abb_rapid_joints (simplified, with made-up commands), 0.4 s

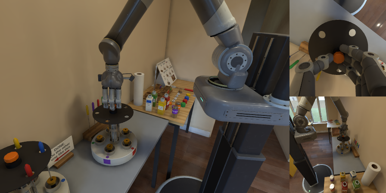R joints 4 31 -1 114 -9 40 -113, 547 -36 294, 0 1 -100, -12 99 1, 28, tips 0 -24 175, 30 13 175, 0 27 179, -30 14 175. Torso joints 934. Base. Camera 369 643 677, 3 -90 -44, -100 -6 5
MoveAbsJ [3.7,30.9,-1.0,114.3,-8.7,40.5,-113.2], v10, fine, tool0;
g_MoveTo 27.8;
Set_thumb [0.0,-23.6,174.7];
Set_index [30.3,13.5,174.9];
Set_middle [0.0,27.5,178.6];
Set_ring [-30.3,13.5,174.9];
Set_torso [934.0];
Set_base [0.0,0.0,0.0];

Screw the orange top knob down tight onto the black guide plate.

MoveAbsJ [-7.9,31.7,-14.4,114.4,2.8,41.5,-72.1], v150, fine, tool0;
g_MoveTo 13.4;
Set_thumb [0.0,-17.3,172.8];
Set_index [30.3,19.4,176.5];
Set_middle [0.0,16.5,175.6];
Set_ring [-30.3,19.4,176.5];
